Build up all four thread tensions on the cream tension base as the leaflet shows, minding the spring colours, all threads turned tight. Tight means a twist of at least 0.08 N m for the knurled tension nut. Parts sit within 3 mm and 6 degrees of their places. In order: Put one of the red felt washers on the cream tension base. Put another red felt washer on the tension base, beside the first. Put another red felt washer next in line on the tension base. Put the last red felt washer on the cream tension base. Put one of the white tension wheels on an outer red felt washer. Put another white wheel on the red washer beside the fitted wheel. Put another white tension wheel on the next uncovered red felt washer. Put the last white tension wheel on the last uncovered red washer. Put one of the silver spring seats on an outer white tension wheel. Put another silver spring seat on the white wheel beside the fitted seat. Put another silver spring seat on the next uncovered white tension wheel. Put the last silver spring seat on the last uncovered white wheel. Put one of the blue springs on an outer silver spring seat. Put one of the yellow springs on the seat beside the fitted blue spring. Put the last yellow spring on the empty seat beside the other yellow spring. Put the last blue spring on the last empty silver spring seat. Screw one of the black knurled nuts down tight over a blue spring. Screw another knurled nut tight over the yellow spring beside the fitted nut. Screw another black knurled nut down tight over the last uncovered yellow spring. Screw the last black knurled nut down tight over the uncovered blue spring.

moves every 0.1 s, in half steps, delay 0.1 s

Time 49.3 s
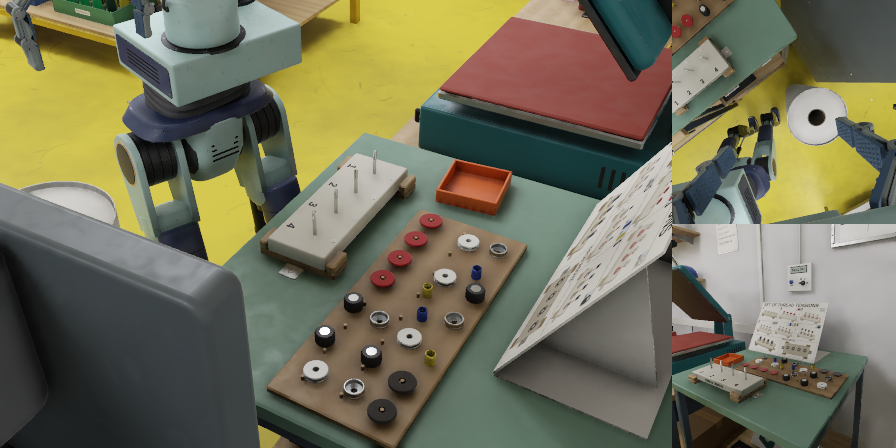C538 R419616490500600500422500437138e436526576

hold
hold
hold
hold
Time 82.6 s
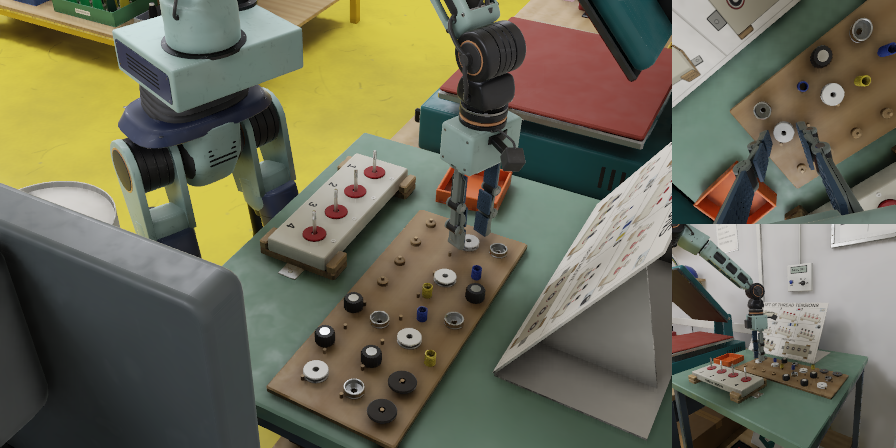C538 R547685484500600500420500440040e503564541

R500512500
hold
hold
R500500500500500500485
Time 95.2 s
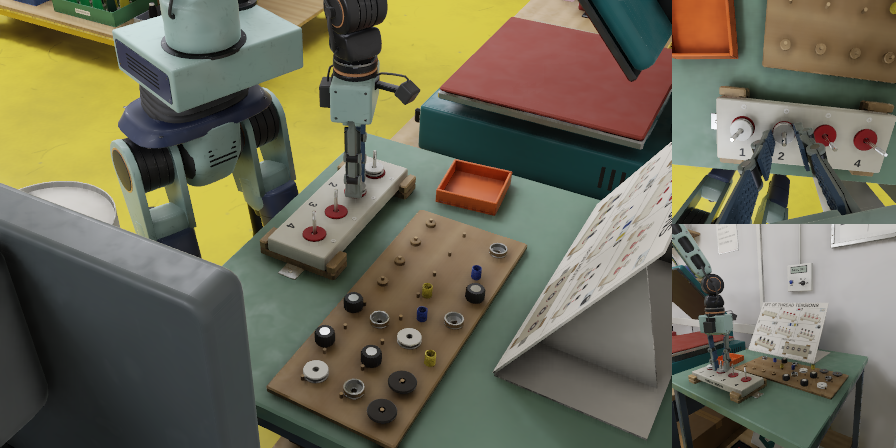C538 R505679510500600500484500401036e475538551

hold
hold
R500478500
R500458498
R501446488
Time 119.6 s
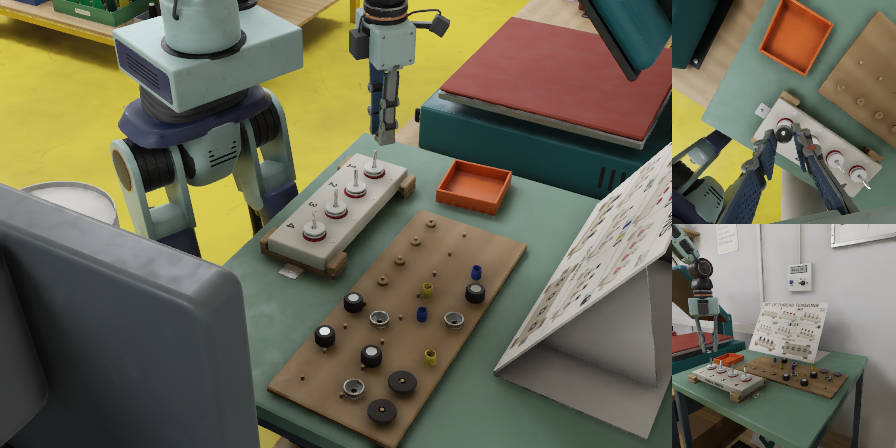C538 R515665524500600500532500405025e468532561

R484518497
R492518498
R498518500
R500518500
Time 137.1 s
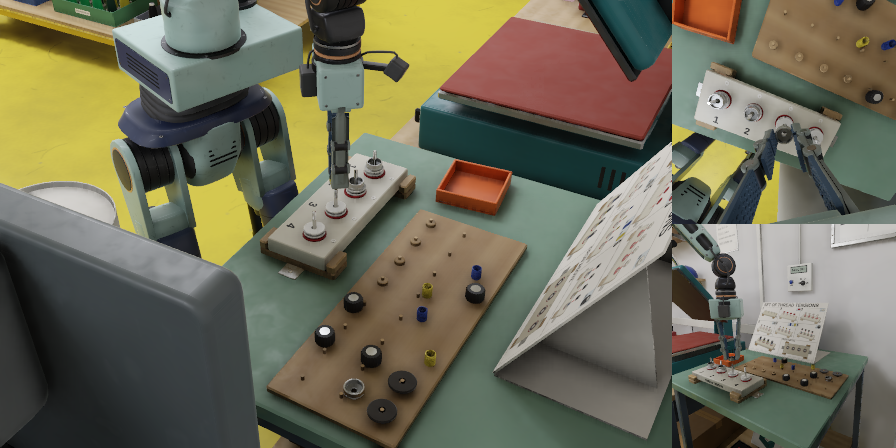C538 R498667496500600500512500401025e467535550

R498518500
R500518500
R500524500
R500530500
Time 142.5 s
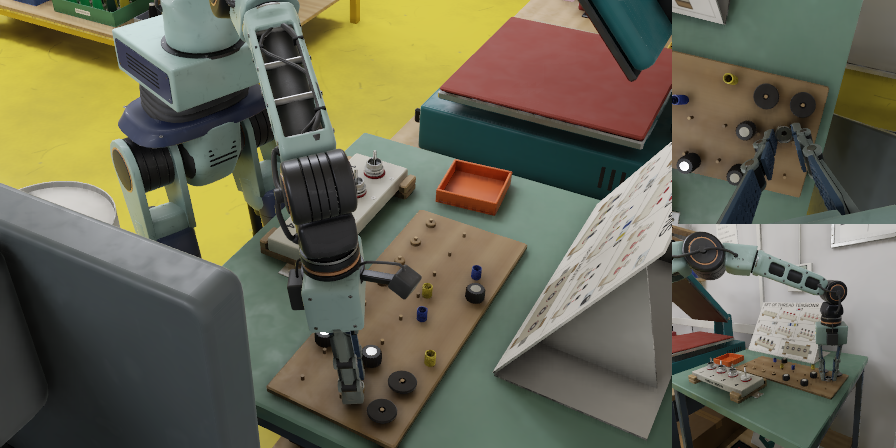C538 R502686413512599499494500400025e470595496

R500500500500500500493
hold
R500500500500500500504
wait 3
R500478500
R500452500
R500422504
R498408510
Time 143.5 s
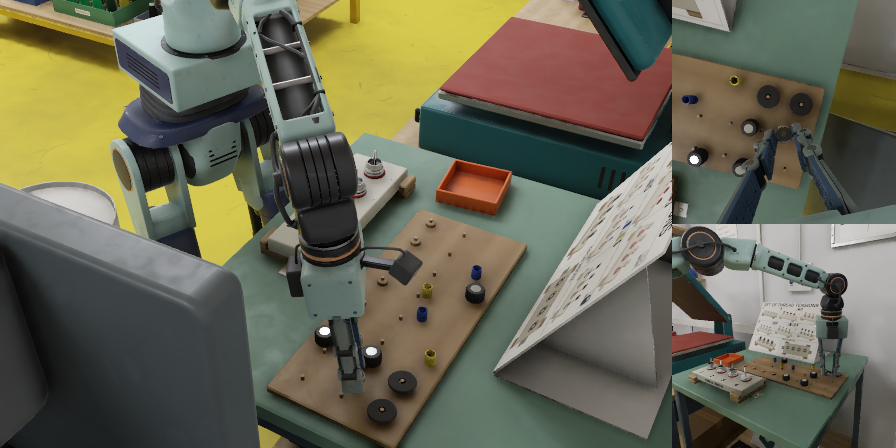C538 R502679413512599499494500400025e470593496

R496420538e508414538
R491446570
R488472595
R487490607
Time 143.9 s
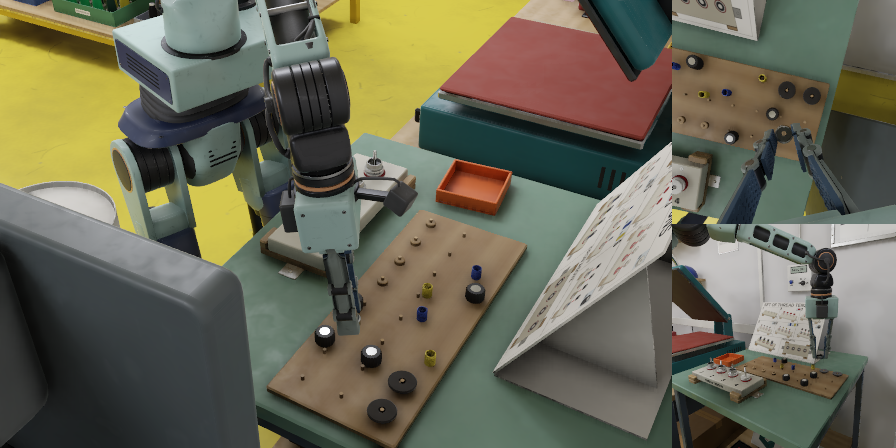C538 R501664424513599498494499400025e471574504

R485500613
R487500613
R487500611
R487502613
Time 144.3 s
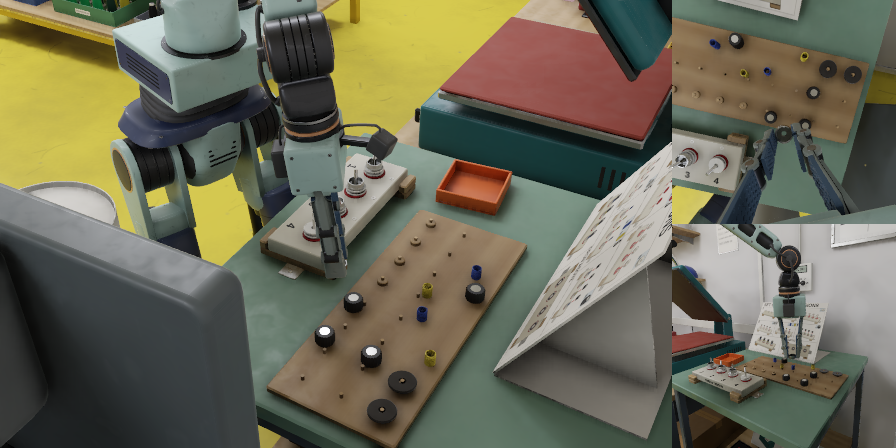C538 R497664448513599498494499400025e468553521

R487502611
R487500609
R487500601
R490500587
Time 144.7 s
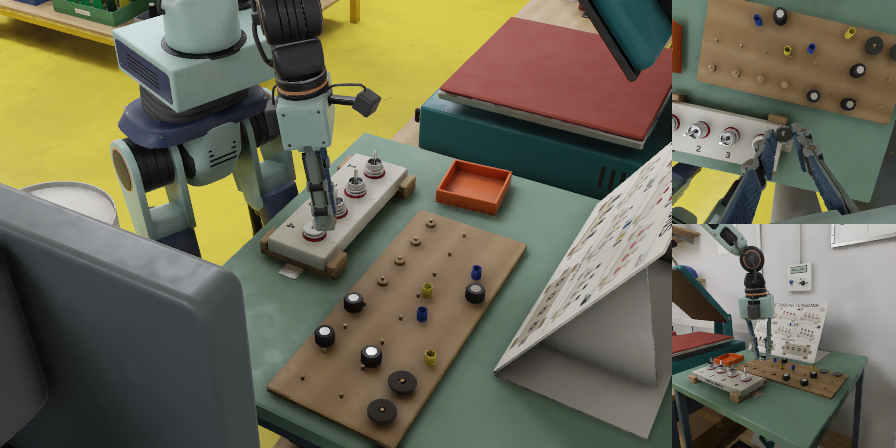C538 R493664472513599498494499400025e464540536

R493502556
R495502530
R498500510
hold
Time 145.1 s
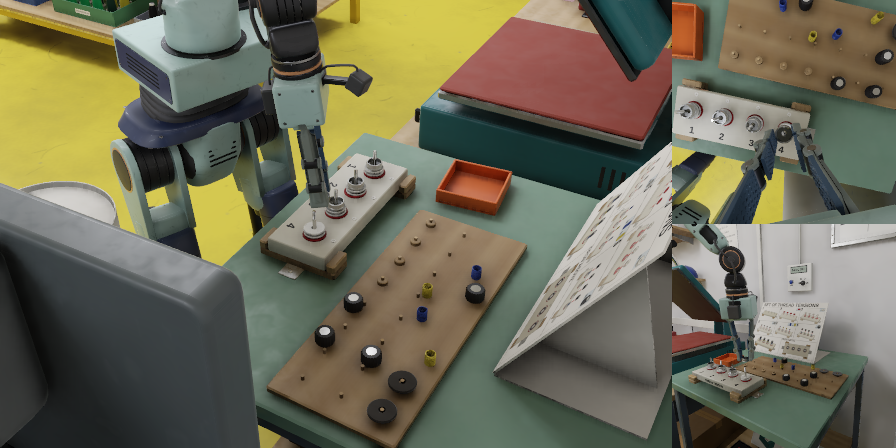C538 R492664483512599499495500400025e461535544

hold
hold
R490508500
R482516501
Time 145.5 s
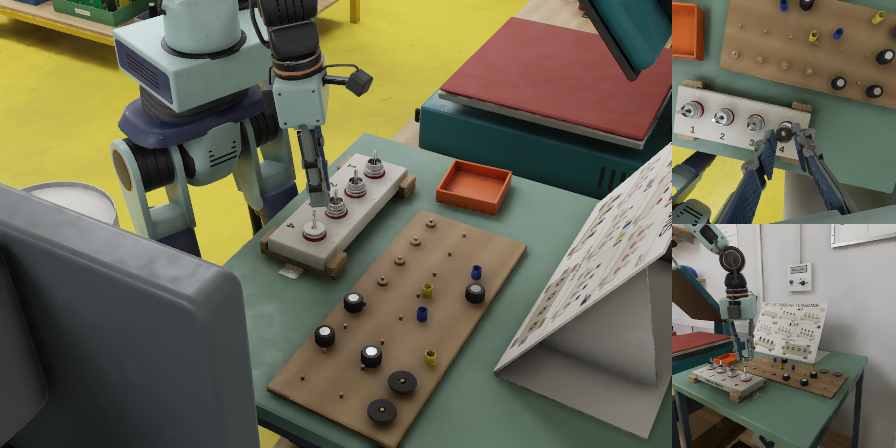C538 R491664483512599499495500400025e461535544

R486520501
R496518500
R500518500
R500518500
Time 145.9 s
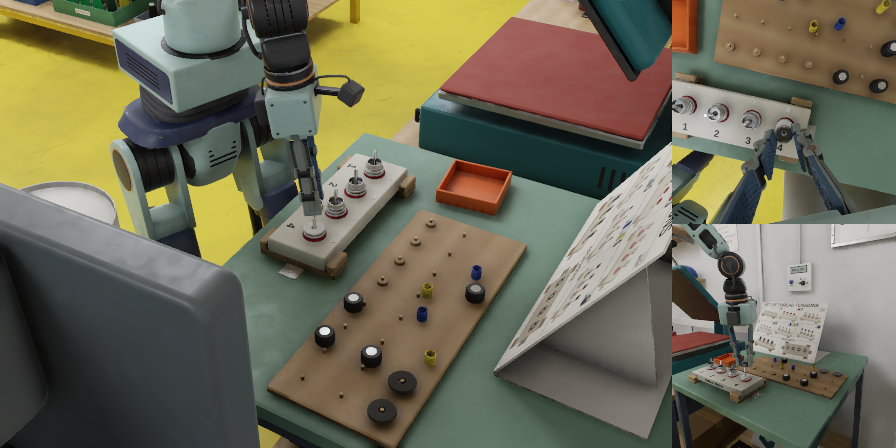C538 R489669483512599499495500400025e461537541

R500524500e514508489
R500530502
R500530500
R500524500
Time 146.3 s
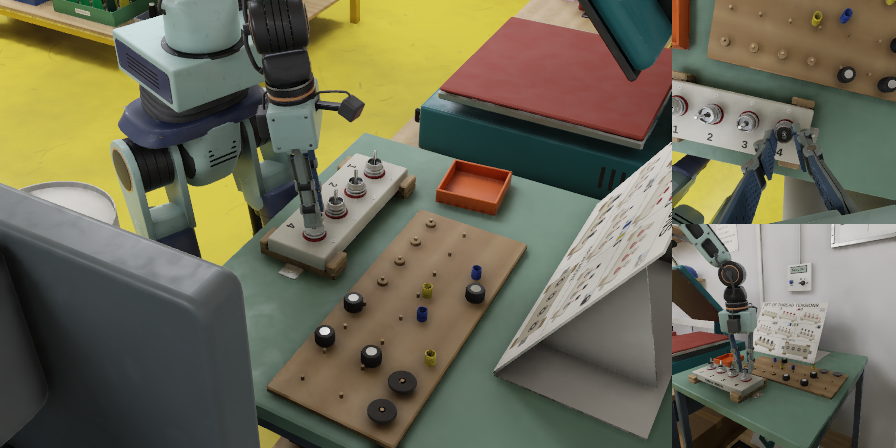C538 R489674483512599499495500400025e463538539

R500516500
hold
hold
R500500500500500500510
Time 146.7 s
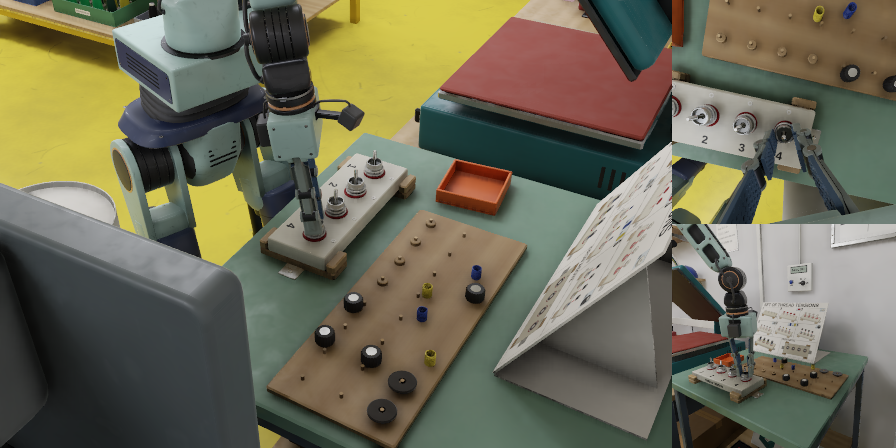C538 R489677483512599499495500400025e464540536

R500500500500500500509
hold
hold
hold
hold
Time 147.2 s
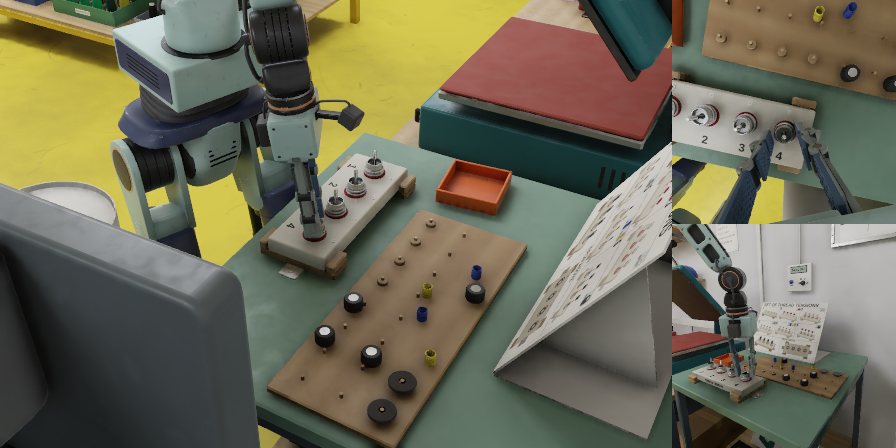C538 R489677483512599499495500400035e464540536

hold
hold
hold
R500478500
R504456498
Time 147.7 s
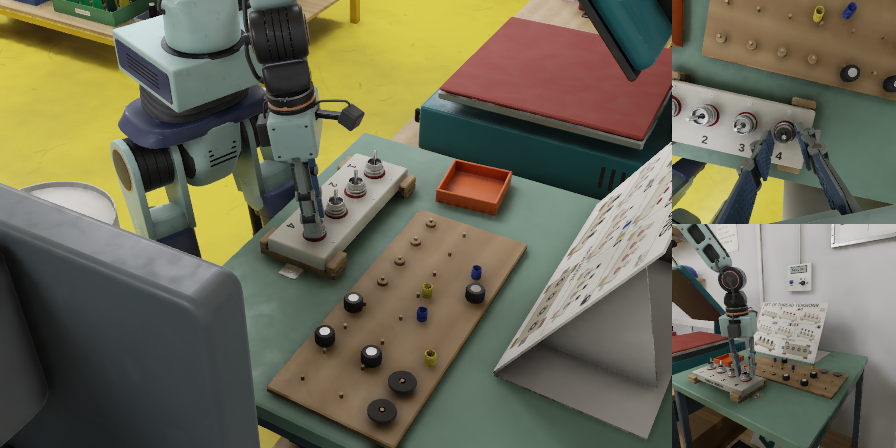C538 R489676483512599499495500400034e464540536

R522454493
R543464486500500502488
R571482477502500506500
R597494470502500506500
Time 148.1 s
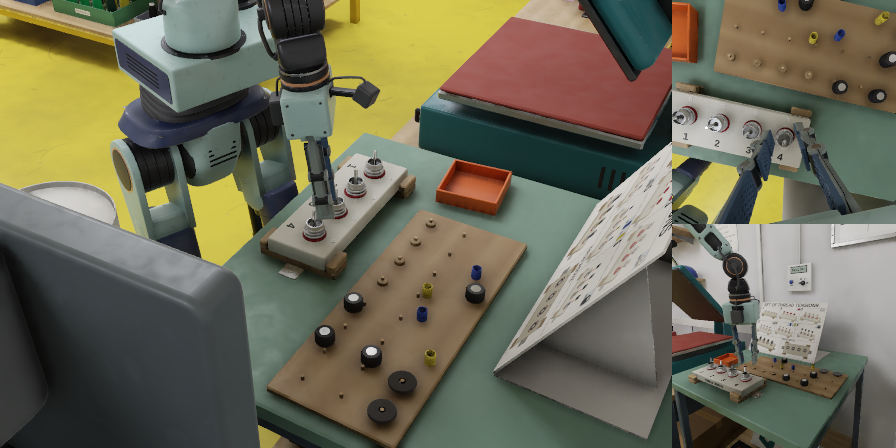C538 R498667480511599499494500400024e467539540

R605502465500500506500
R605502465500500504500
R605500465500500504500
R603502465498500504500
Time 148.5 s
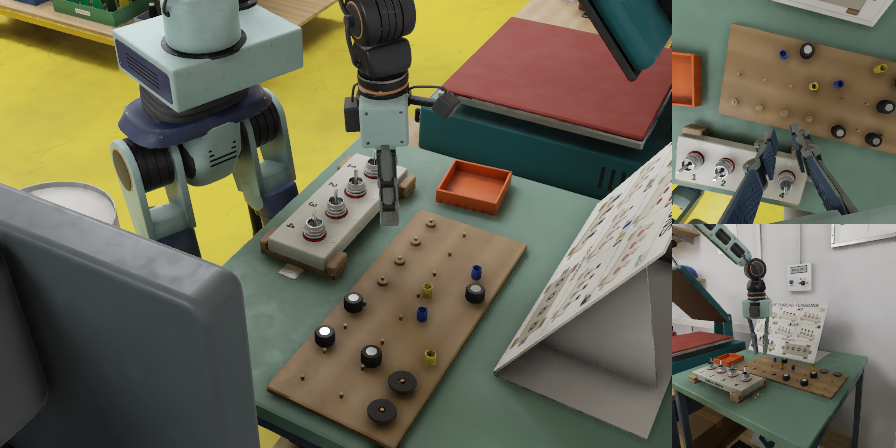C538 R519667474506600500494501400022e477545536

R607504465498500504500
R603510467500500504500
R583526472500500504500
R559542479498500502500
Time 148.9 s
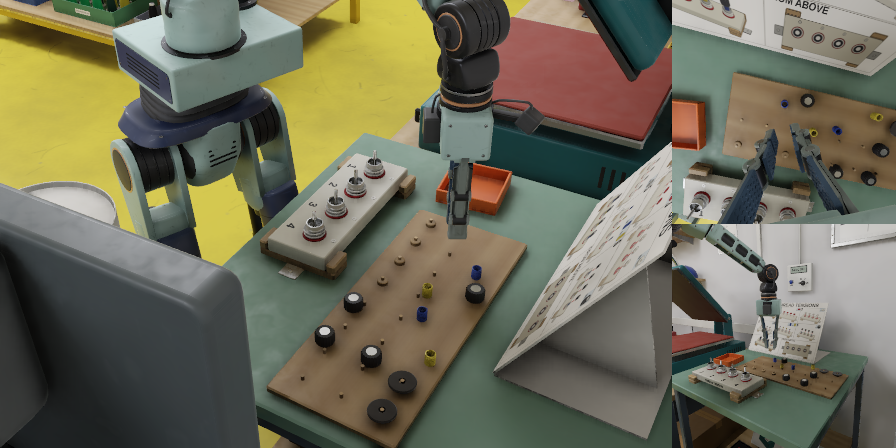C538 R543670467501600501494501400022e494563529

R534546488498500500500e534546490
R514542495498500500500e522530495
R504526498
hold
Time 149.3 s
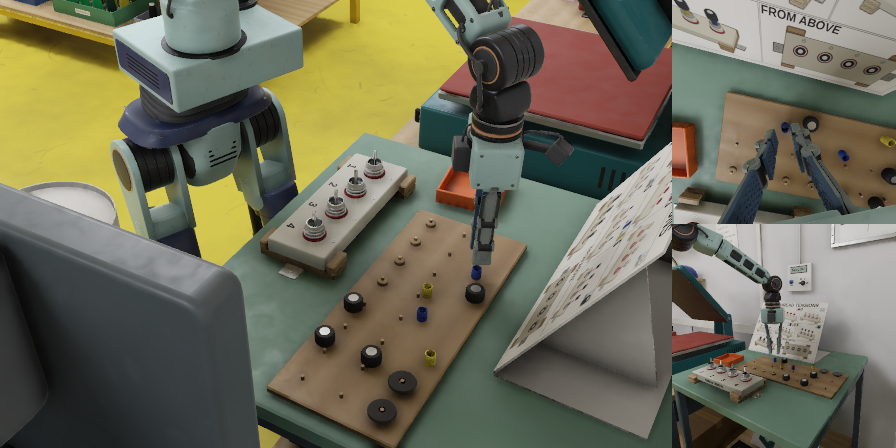C538 R548678466500600500494500400022e499570528

hold
R500498500500500500500
R500500500
hold
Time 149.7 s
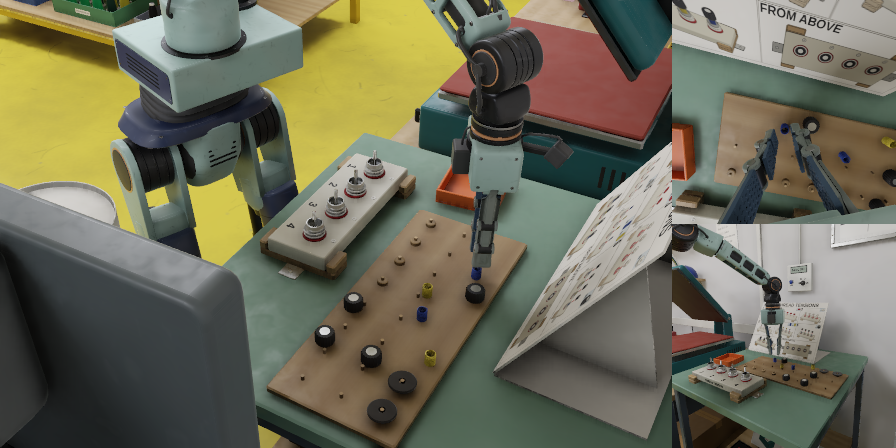C538 R548678465500600500494500400022e499570528

R500502500
R498512500
R496524500
R498530500
R500526500
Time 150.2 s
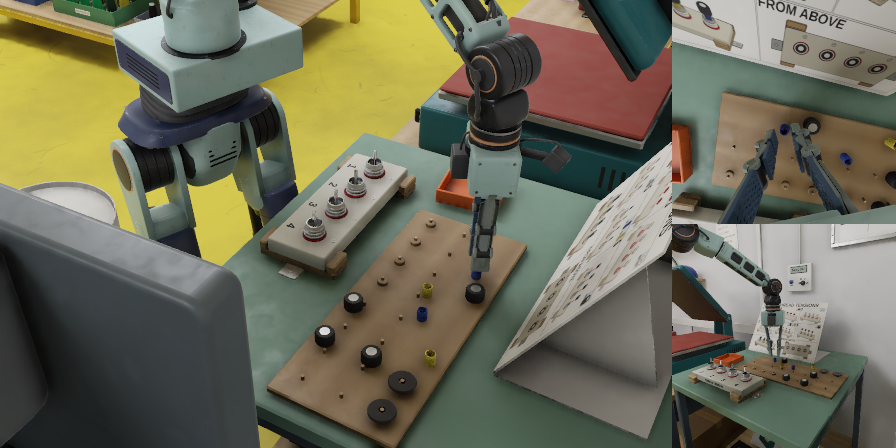C538 R547682465500600500494500400022e500572527

R500516500
hold
hold
R500500500500500500486
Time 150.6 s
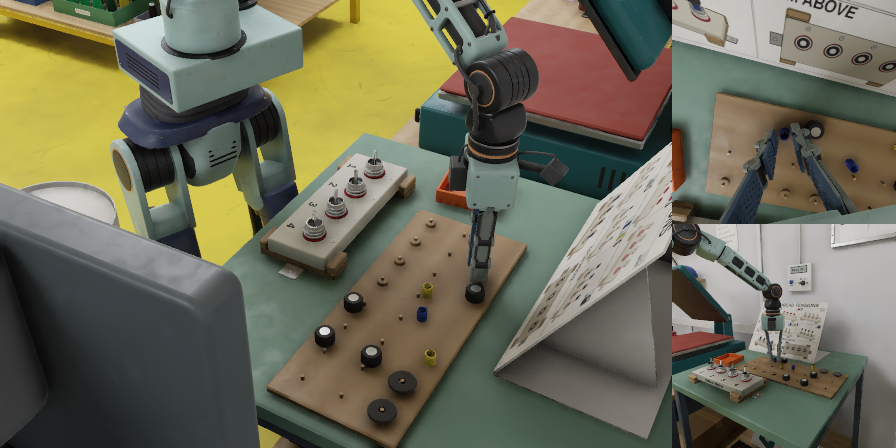C538 R547685465500600500494500400022e500573526

hold
hold
hold
hold
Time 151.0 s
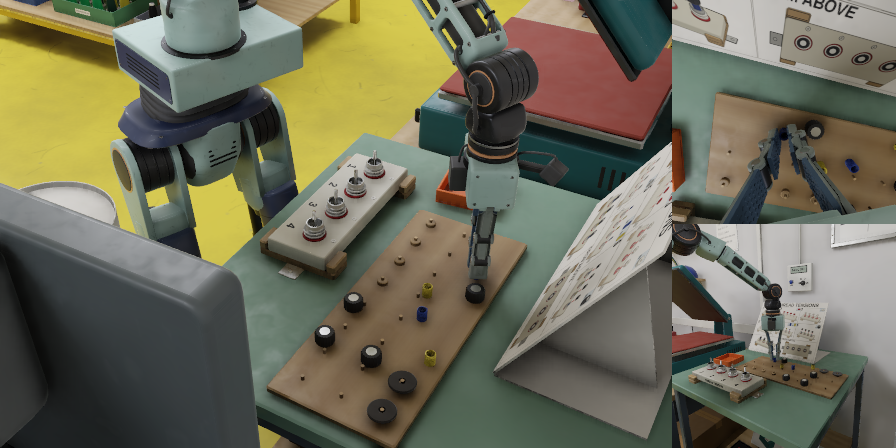C538 R547685465500600500494500400013e500573526

R500498500500500500495
R500498500500500500504
R500500500
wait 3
R500480500
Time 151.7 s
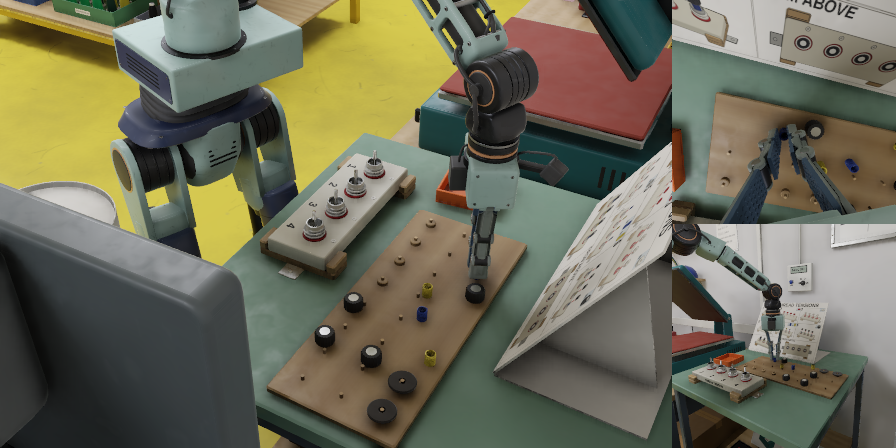C538 R547685465500600500494500400013e500573526

R500456500
R500428502
R496412508
R485418527
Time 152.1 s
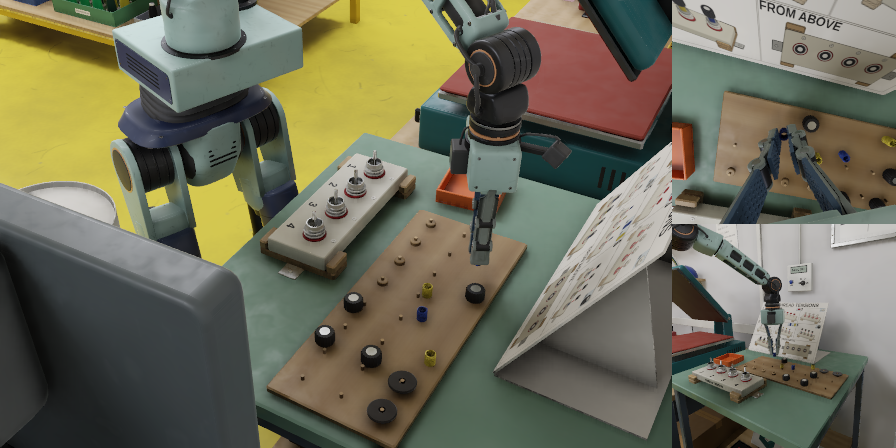C538 R547676466500600500494500400013e498569528

R470442551
R459468576
R454490588
R450500592
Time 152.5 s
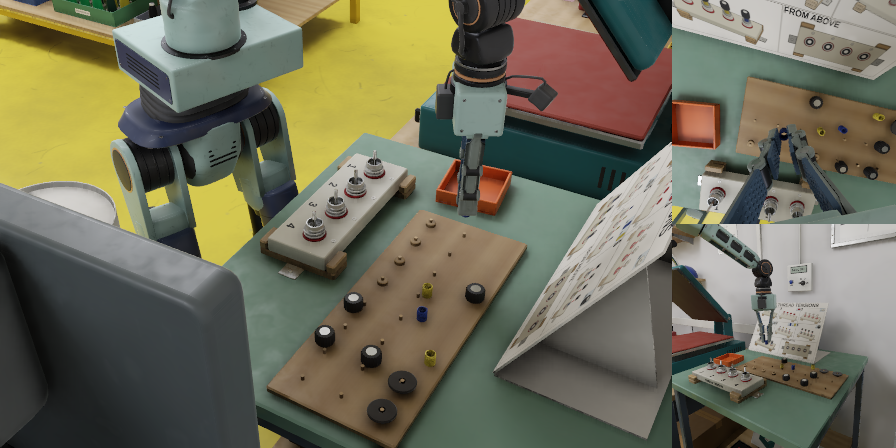C538 R540663479501600499494499400013e489550541

R450500592e467448558
R450500594e465452558
R450500596e459456556
R448500594e454460550
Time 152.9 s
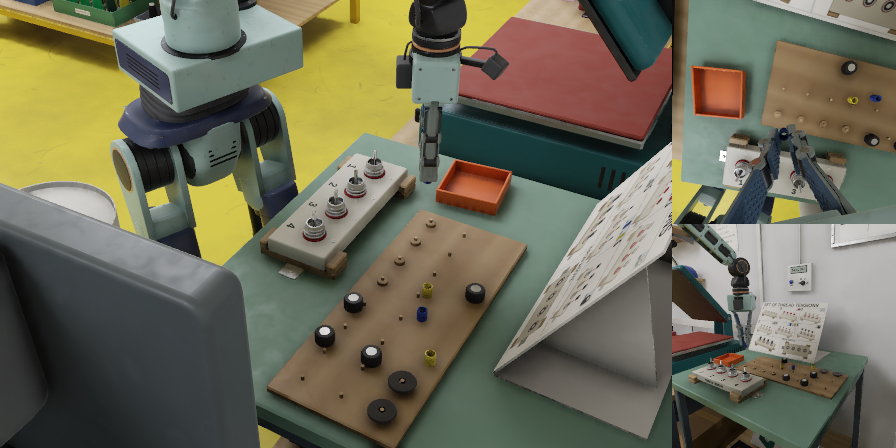C538 R528663499501600499494499400013e480539553

R450500592e454464548
R456500584
R461500572
R474500547
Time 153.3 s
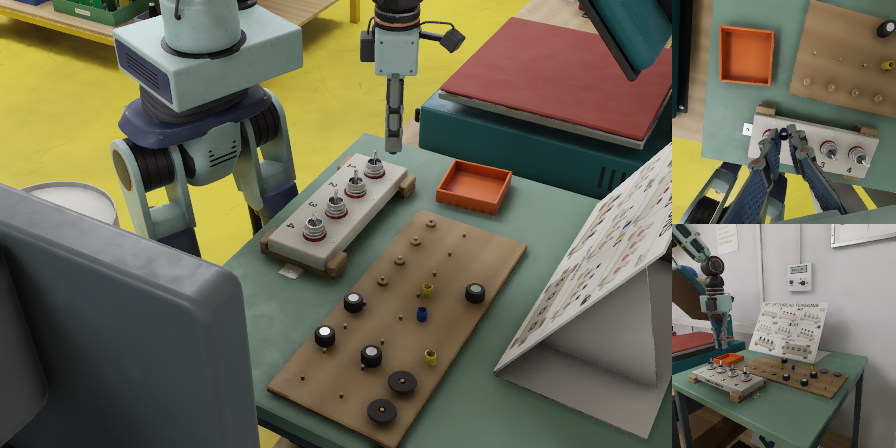C538 R518663516501600499494499400013e472533561

R487500525
R496500510
hold
R500500500
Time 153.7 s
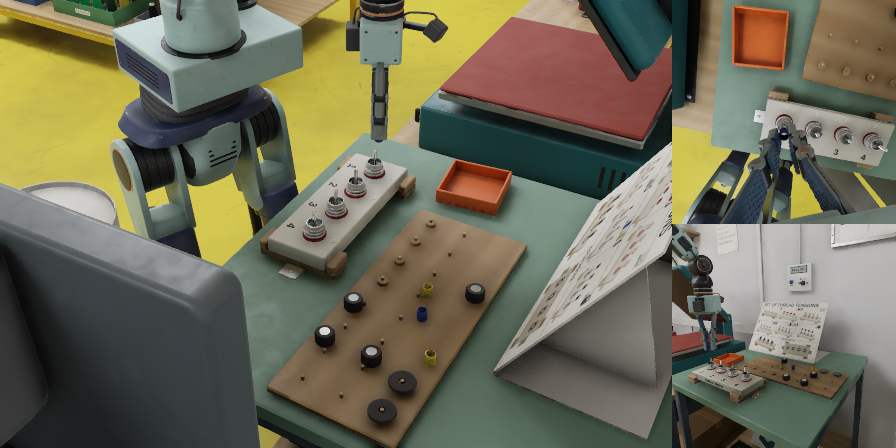C538 R514663523500600500494500400013e468531564

hold
R500502500
R496512500
R490520502
R492522502
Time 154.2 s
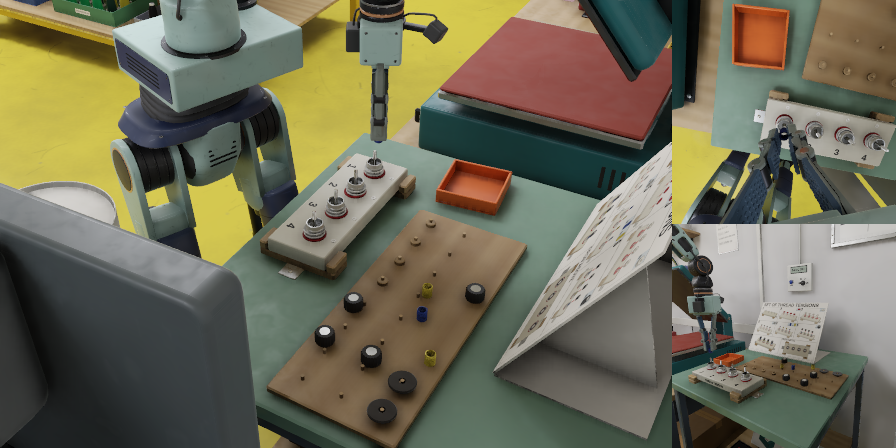C538 R514664523500600500494500400013e468532564

R498520500
R500524500
R502528500
R500532500
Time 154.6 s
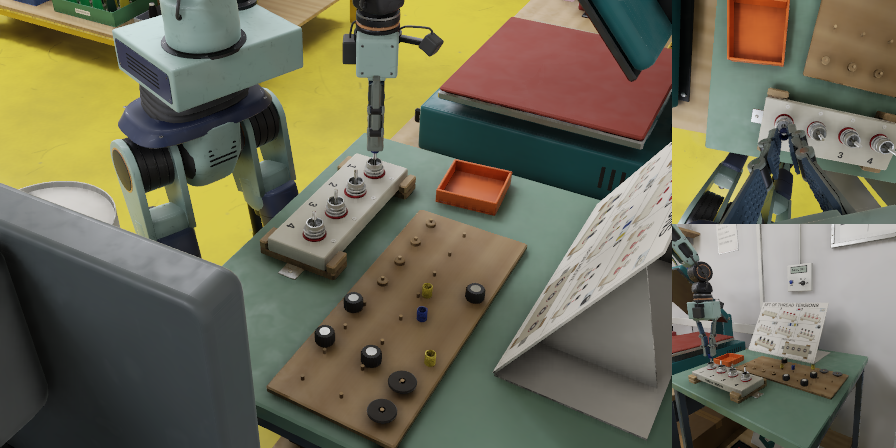C538 R513669523500600500494500400013e471533562

R500530498
R498518500
hold
R500500502
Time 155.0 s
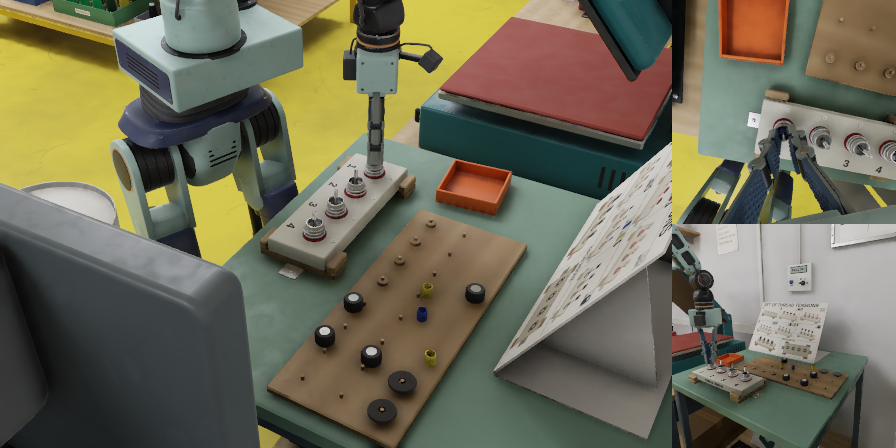C538 R513675523500600500494500400013e475535560

hold
hold
hold
R500500500500500500510
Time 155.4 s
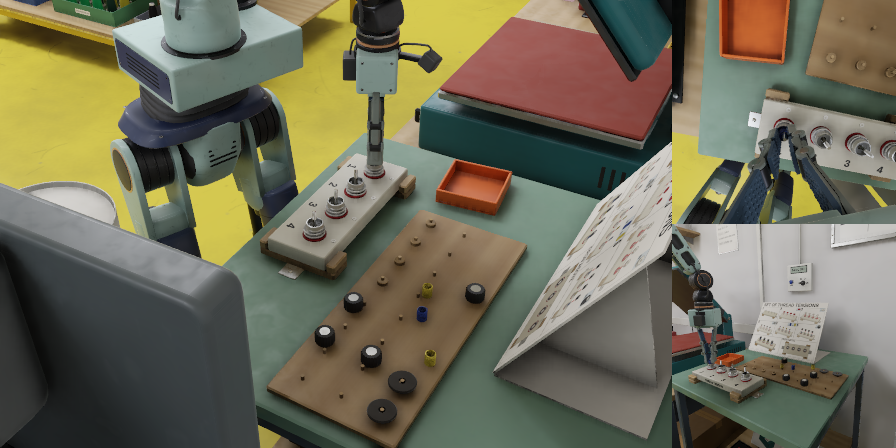C538 R513675523500600500494500400013e475535560

R500500500500500500509
hold
hold
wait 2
R500480498
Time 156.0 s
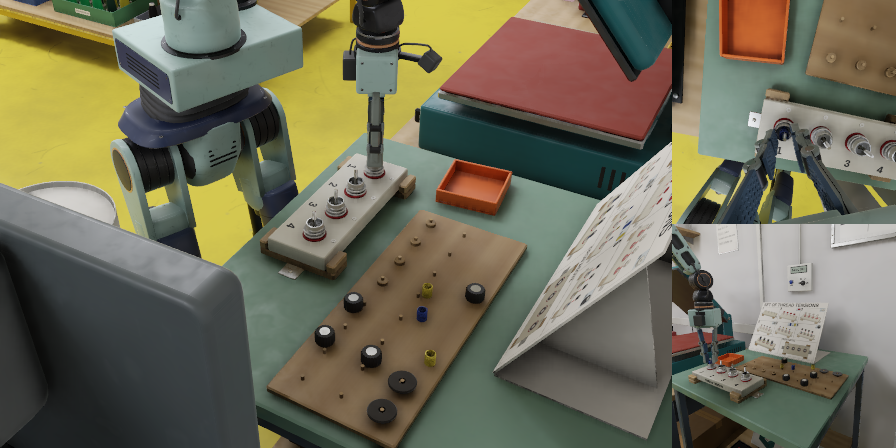C538 R513675523500600500494500400022e475535560

R502462492
R505464472
R510476448
R517488423
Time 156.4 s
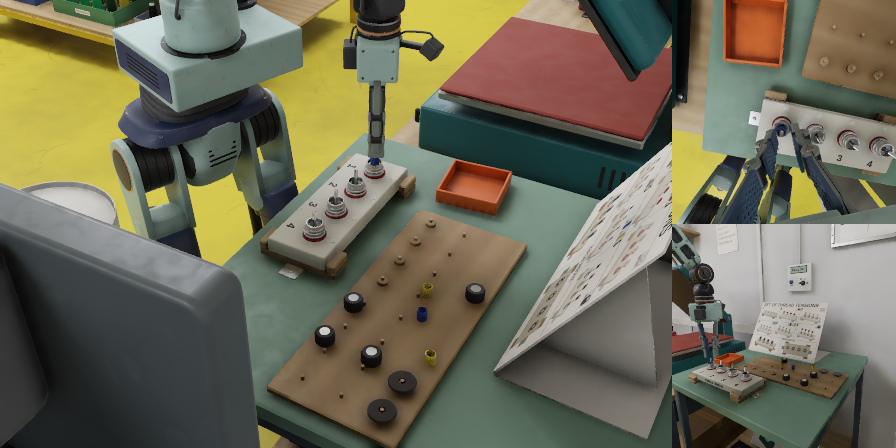C538 R514669521500600500494500400022e472533561

R520498407
R519502399
R521502395
R521500401e532536450
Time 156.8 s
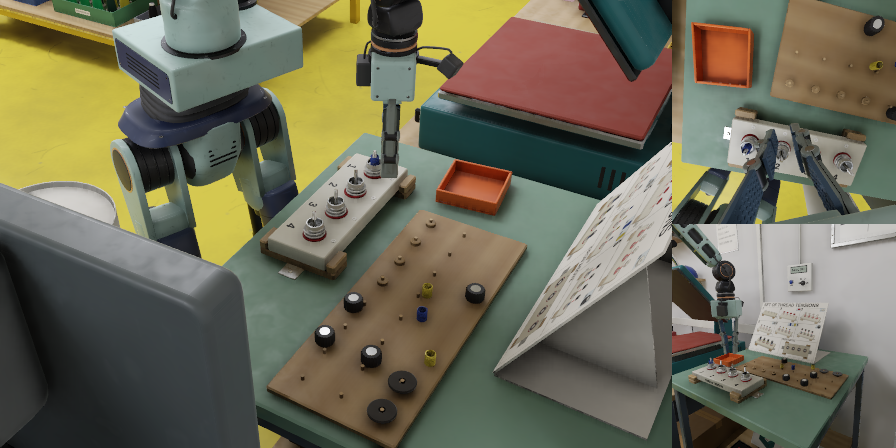C538 R518667501500600501494500400022e478539551

R521500399e530540451
R521500397e526544447
R519502401e522548445
R519506401
